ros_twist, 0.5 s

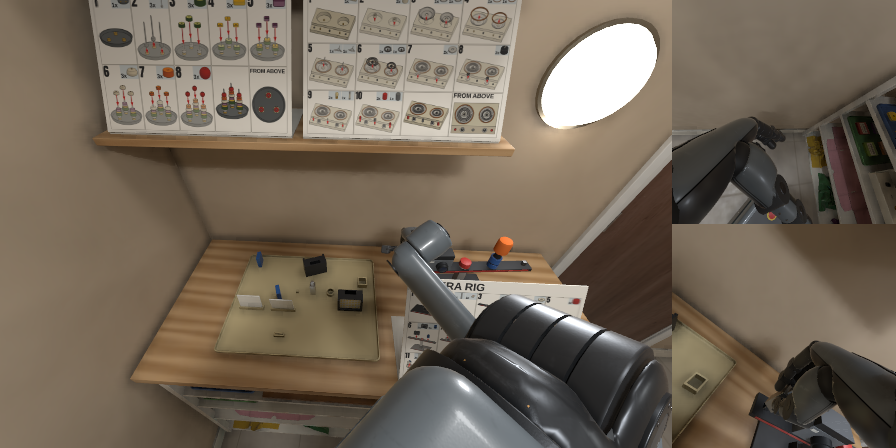R 363 -533 1084, 1 -11 -99, 68 -73 9, 9, tips 17 33 123, 24 56 124, 6 60 125, -14 43 57. L 245 303 725, 26 -76 -60, -49 -64 59, 96, tips 17 13 122, 29 -106 123, 6 -107 125, -18 -107 121. Base. Head -40 42. Camera 114 -54 1655, 57 -48 -67, -64 -77 0

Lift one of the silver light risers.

right_twist: {linear: {x: -0.004, y: 0.003, z: 0.004}, angular: {x: 0.00, y: 0.00, z: 0.00}}
right_gripper: {position: 0.000}
right_thumb: {thumb_x: 0.000, thumb_y: 0.000, thumb_z: 0.000}
right_index: {index_x: 0.000, index_y: 0.000, index_z: 0.000}
right_middle: {middle_x: 0.000, middle_y: 0.000, middle_z: 0.000}
right_ring: {ring_x: 0.000, ring_y: 0.000, ring_z: 0.000}
left_twist: {linear: {x: 0.000, y: 0.000, z: 0.000}, angular: {x: 0.00, y: 0.00, z: 0.00}}
left_gripper: {position: 0.096}
left_thumb: {thumb_x: 0.000, thumb_y: 0.000, thumb_z: 0.000}
left_index: {index_x: 0.000, index_y: 0.000, index_z: 0.000}
left_middle: {middle_x: 0.000, middle_y: 0.000, middle_z: 0.000}
left_ring: {ring_x: 0.000, ring_y: 0.000, ring_z: 0.000}
cmd_vel: {linear: {x: 0.000, y: 0.000}, angular: {z: 0.000}}
head: {pan: 0.00, tilt: 0.00}
